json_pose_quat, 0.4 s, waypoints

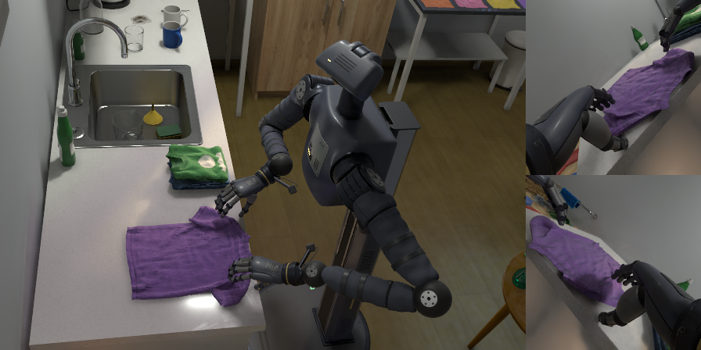R 352 -17 36, 46 19 -87, 80 35 50, 72, tips 15 3 124, 21 90 126, 4 91 126, -13 91 122, -28 93 108. L 359 242 37, 45 -23 -86, -77 38 -50, 72, tips 15 -3 124, 21 -91 125, 4 -91 126, -13 -91 122, -27 -89 109. Base. Camera 697 1313 1434, -23 -71 -66, -97 21 11
{"right": {"position": [0.352, -0.017, 0.036], "rotation": [0.144, 0.530, 0.808, 0.213], "gripper": 0.072, "thumb": [0.015, 0.003, 0.124], "index": [0.021, 0.090, 0.126], "middle": [0.004, 0.091, 0.126], "ring": [-0.013, 0.091, 0.122], "little": [-0.028, 0.093, 0.108]}, "left": {"position": [0.359, 0.242, 0.037], "rotation": [0.136, -0.508, 0.821, -0.223], "gripper": 0.072, "thumb": [0.015, -0.003, 0.124], "index": [0.021, -0.091, 0.125], "middle": [0.004, -0.091, 0.126], "ring": [-0.013, -0.091, 0.122], "little": [-0.027, -0.089, 0.109]}, "base": [0.000, 0.000, 0.000]}

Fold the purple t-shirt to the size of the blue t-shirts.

{"right": {"position": [0.366, -0.016, 0.058], "rotation": [0.072, 0.545, 0.828, 0.108], "gripper": 0.078, "thumb": [0.015, 0.000, 0.124], "index": [0.021, 0.093, 0.126], "middle": [0.004, 0.093, 0.126], "ring": [-0.013, 0.093, 0.122], "little": [-0.028, 0.094, 0.108]}, "left": {"position": [0.370, 0.242, 0.061], "rotation": [0.056, -0.444, 0.887, -0.113], "gripper": 0.077, "thumb": [0.016, -0.001, 0.124], "index": [0.021, -0.093, 0.125], "middle": [0.004, -0.093, 0.125], "ring": [-0.013, -0.094, 0.122], "little": [-0.028, -0.094, 0.107]}}
